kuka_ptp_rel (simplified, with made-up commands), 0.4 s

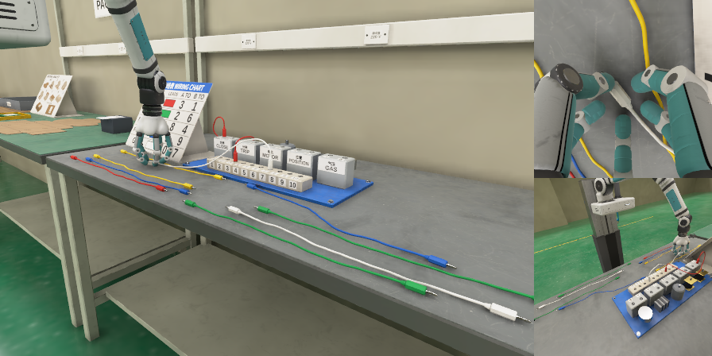R joints -27 72 74 8 33 98, 597 294 20, -2 8 -100, 21 -97 -8, 39, tips 0 -27 146, 26 -8 146, 16 22 147, -16 22 147, -26 -9 146. Torso joints 851. Camera -80 -672 302, 77 57 -29, 59 -80 2

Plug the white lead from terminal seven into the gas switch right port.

PTP_REL {A1 -0.04, A2 1.23, A3 -1.20, A4 0.01, A5 0.02, A6 0.03}
GRIP(30.5)
SET_thumb({thumb_x 0.0, thumb_y 1.3, thumb_z 0.2})
SET_index({index_x -4.1, index_y 1.1, index_z 0.0})
SET_middle({middle_x -3.1, middle_y -4.4, middle_z -0.1})
SET_ring({ring_x 2.9, ring_y -5.0, ring_z 0.0})
SET_little({little_x 4.4, little_y 2.1, little_z 0.1})
